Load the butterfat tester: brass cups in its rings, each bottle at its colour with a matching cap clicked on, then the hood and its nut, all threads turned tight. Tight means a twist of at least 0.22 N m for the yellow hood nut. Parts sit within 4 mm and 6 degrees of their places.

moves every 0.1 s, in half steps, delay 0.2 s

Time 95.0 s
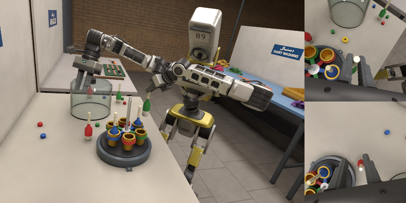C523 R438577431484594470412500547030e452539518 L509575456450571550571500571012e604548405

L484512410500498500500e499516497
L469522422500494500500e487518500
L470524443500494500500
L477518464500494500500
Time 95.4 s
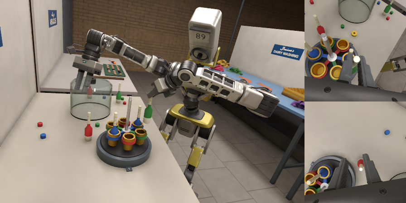C523 R438577431484594470412500547030e452539518 L508576437450571550571500571012e605552404

L488510483
hold
hold
hold
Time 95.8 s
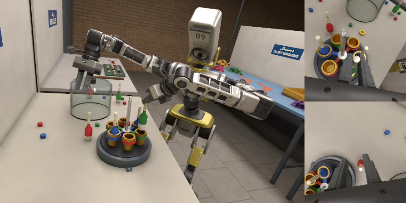C523 R438577431484594470412500547030e452539518 L505579432449571549569500572012e604554404

hold
L498506499
L498514499
L498520499
L500524500
L500530500
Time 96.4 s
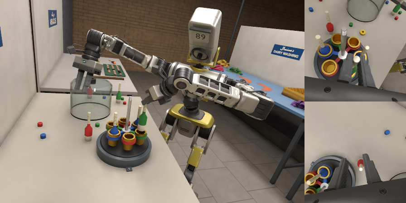C523 R438577431484594470412500547030e452539518 L504581432449570549569500572012e604555404

L500536500
L500542500
L500544500
L501538498
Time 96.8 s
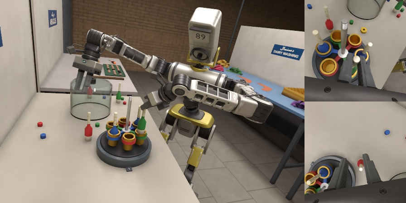C523 R438577431484594470412500547030e452539518 L504588432449571549569500572012e604559403

L501532498
L500520500
L499512502500500500518
hold
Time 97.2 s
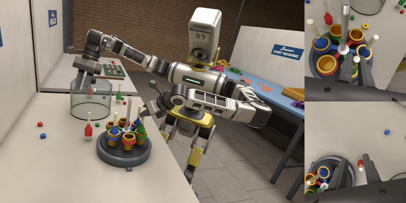C523 R438577431484594470412500547030e452539518 L504596432449571549569500572012e604563403

hold
hold
hold
hold
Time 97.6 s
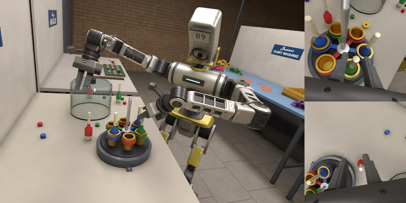C523 R438577431484594470412500547030e452539518 L504597432449570549569500572030e604563403

hold
R489492499500494500500 L500482500
R475482501500486500500 L501464498500498500500
R458470504500478500500 L497454496498496499500
R441462507500472500500 L493454492498492499500
R435456506500468500500 L478460476499482497500
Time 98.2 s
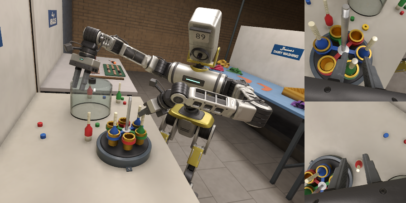C523 R433573431487594469408500539030e452539517 L504590431448571548568500573030e604560403

R437458505500468500500 L466472456499472497500
R452468503499474502500 L459480444497466496500e478466509
R467478504499484502500 L455482438496464496500e476460513
R483488503500492500500 L456478436496464494500e472466515
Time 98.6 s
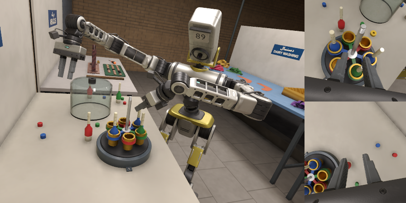C523 R420565432494594467401500517030e454537511 L498584423442573537553500585030e601553405

L460476436496464494500
L460476440498464495500
L462476450499466497500
L469482464498474499500
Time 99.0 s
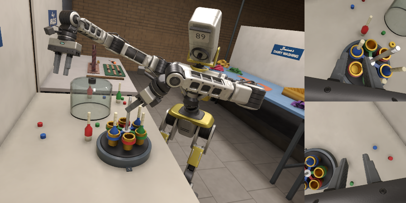C523 R418563432496594466401500513030e455537509 L488579409438576519528500596030e594546408

L479490479498482499500
L490494488
L497498496500496500500
L500500500
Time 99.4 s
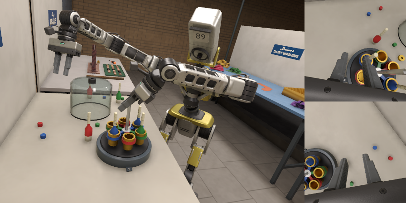C523 R418563432496594466401500514030e455537509 L484576404436577509514500599030e589544411

hold
L500500500 B499500501
B492500509
B478500524
R503496499 L504498502 B463499541
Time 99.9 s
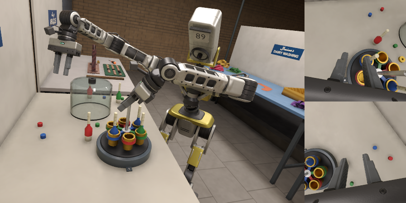C523 R418564432496594466401500513030e455537509 L484576404436577509513500599030e590543412

L505496503 B452498555
R503498499 B445497563
L502500501 B443496565
B445496562
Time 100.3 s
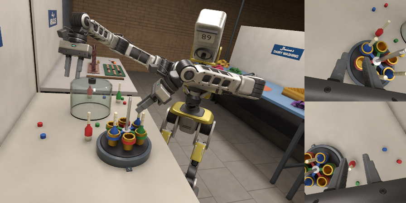C523 R438563426500594466400500500030e466537508 L507576408436577500500500600030e614544433

B452497554
B464499541
R498502499 L497502496 B479500525
R496504498 B494500511
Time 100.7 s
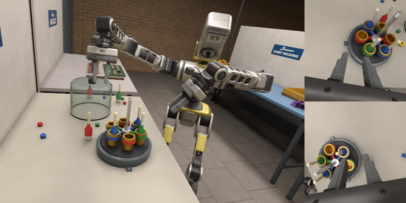C523 R464563425506594467402500482030e476537509 L536575418437576488482500598030e635544460

R496504500 L495504497 B508499509
R498502499500500500500 B521500520
L502502496 B532501536
R505502494 B541502549
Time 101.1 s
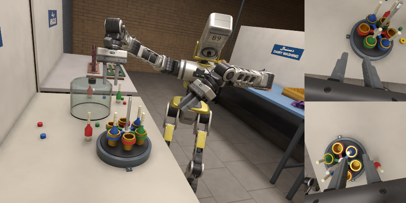C523 R470563421508594467402500478030e477537503 L541576417437577485477500597030e638544460

R504502496 B549503559
B555504566
R504500497 L503500499 B559504571
B561504573
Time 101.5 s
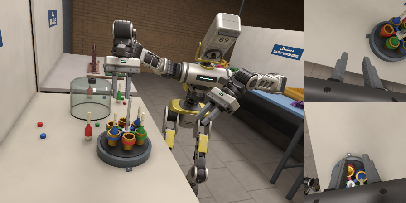C523 R491563384513594468407500463030e487537463 L562576392441577476462500593030e653544449

B561504573
R500500500 L500500500 B558504569
B552503563
B545503554
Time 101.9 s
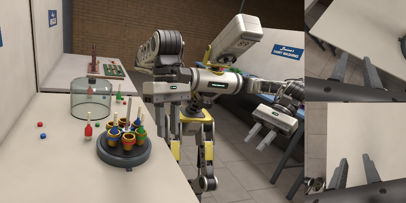C523 R531564339519594472418500443030e509537416 L598576363447577463443500582030e674543439

R496498503 B536502544
B525501531
B514500517
R494496504 L495498502 B504500504
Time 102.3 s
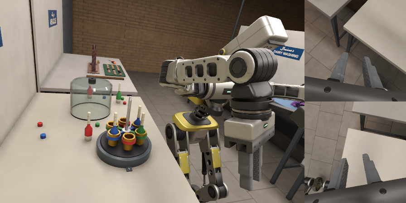C523 R564564314523594476427500431030e528537389 L627576348453577456431500572030e688544435

B501500494
B502500488
B504500482
R501502498 B506500476
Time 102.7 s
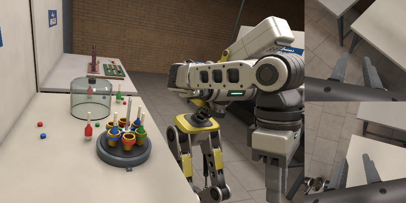C523 R565563312523594475428500431030e527537389 L628575346454577455431500572030e687544432

R497500501 L497500501 B507499470
B509499464
B510500458
L498500499 B511500452
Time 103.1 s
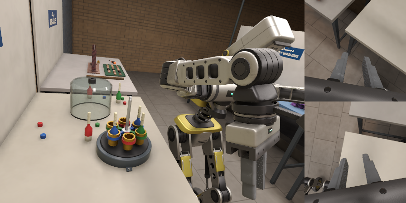C523 R552563313521594474423500437030e519537393 L618576342450577459436500577030e683544422

R499500502 B512499448
B513499443
B514499438
R500500500 B515499434
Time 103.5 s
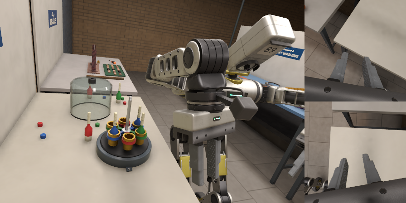C523 R528563318517594471414500449030e507537402 L597576336445577467449500586030e673544405

B516499430
L497500501500502500500 B516499427
R497500501 B517499424
B518499421
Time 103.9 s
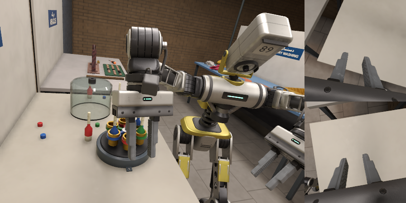C523 R497563330511594468405500468030e493537417 L568576333439577479468500595030e656544385

B519499419
B519499417
B519498416
B519498416
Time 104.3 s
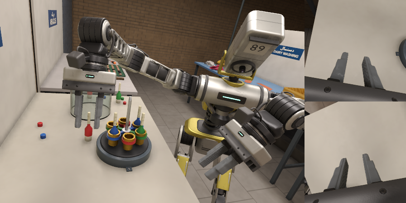C523 R464563352503594466400500492030e482537438 L534576338436577495492500600030e632544366

B519498416
B519499416
B519499417
B518499418
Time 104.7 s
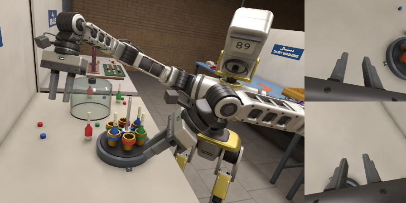C523 R436563383494594466402500517030e476537462 L501576352437577512518500598030e602544354

B518498419
B518498422
B517499425
R501500498 B516499428
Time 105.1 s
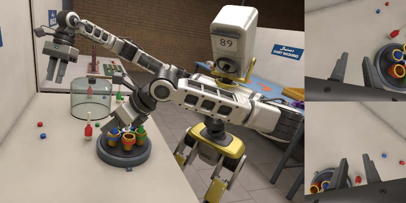C523 R418563419486594469409500541030e476537485 L473576373442577527542500591030e572544350

B515499431
B515499435
B514499440
L501500498 B513500444
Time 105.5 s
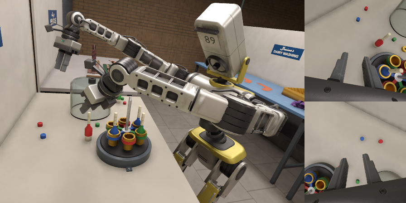C523 R410563453480594473420500560030e480537505 L453576397449577539560500580030e546544353

B511500449
R501500498 B510500454
B509499460
B508499466
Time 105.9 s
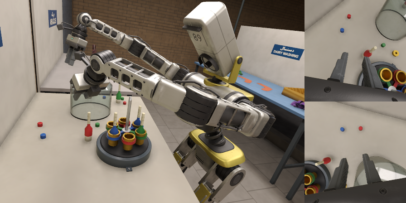C523 R409563480475594476431500572030e487537519 L442576417456577547573500569030e527544358

L501500498 B507500472
R499500497 B505500478
B503500484
L499498497 B502500491
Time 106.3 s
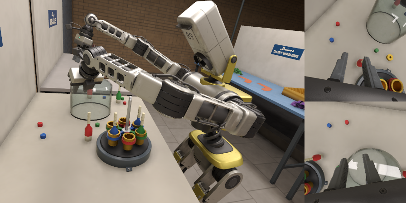C523 R410564496473594479439500579030e491537526 L437576430461577551579500561030e517544362

hold
L499500497500498500500
hold
R500498500
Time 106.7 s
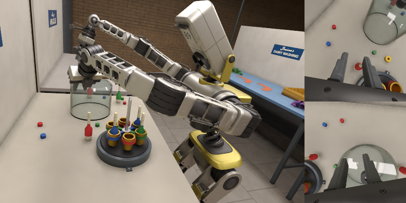C523 R411564499473594480440500580030e491537527 L436576432462577552581500559030e515544363

hold
hold
hold
L504514506500504500500
L509530513500508500510
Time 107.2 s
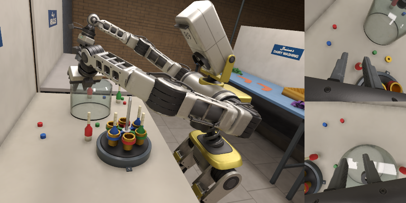C523 R411563499473594480440500580030e491537527 L436576432462577551580500560030e515544363

L516552526500514500500
L522568533500518500500
L524576537500520500500
L524574537500520500500
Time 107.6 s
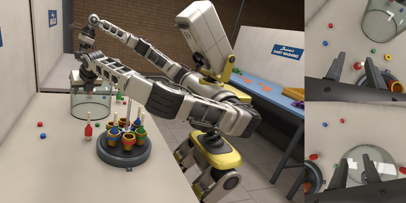C523 R411563499473594480440500580030e491537527 L439584436466577554585500553040e514549362

L519556529500516500500
L514538518500510500500
L505518507
hold
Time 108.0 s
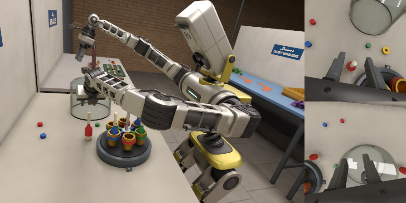C523 R411563499473594480440500580030e491537527 L443598443473577558591500542040e513557364

hold
hold
L500510500
L499524502
L499538502
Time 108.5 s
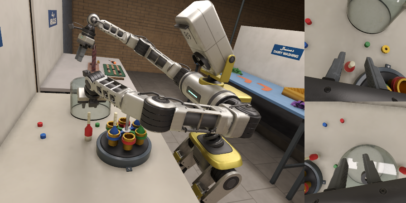C523 R411563499473594480440500580030e491537527 L444599444474577558591500541040e512558364

L498542499
L499540497
L500534500
L500520500
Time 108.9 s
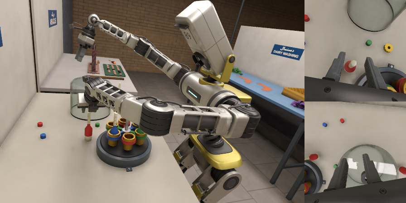C523 R411563499473594480440500580030e491537527 L443607444474577558591500541040e512562364

L500510500500500500460
L500506500
L500504500
hold
